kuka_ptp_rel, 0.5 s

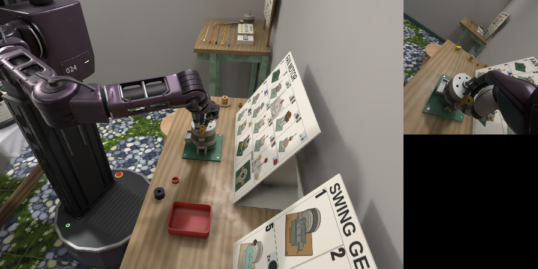R joints 83 20 -83 66 111 -68 -52, 555 18 124, -1 0 -100, -4 100 0, 19, tips 13 23 104, 20 53 105, 5 55 105, -8 34 55, -18 33 49. Torso joints 640. Base. Camera 825 -517 578, -35 69 -63, 89 45 0

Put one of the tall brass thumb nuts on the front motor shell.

PTP_REL {A1 -0.34, A2 -0.23, A3 0.01, A4 -0.69, A5 -0.02, A6 -0.16, A7 -0.47}
GRIP(3.0)
SET_thumb({thumb_x 1.1, thumb_y 1.3, thumb_z -0.2})
SET_index({index_x 0.3, index_y -1.0, index_z -0.5})
SET_middle({middle_x 0.0, middle_y -2.2, middle_z -0.7})
SET_ring({ring_x 0.1, ring_y 0.4, ring_z -3.5})
SET_little({little_x -0.9, little_y 0.9, little_z -2.2})
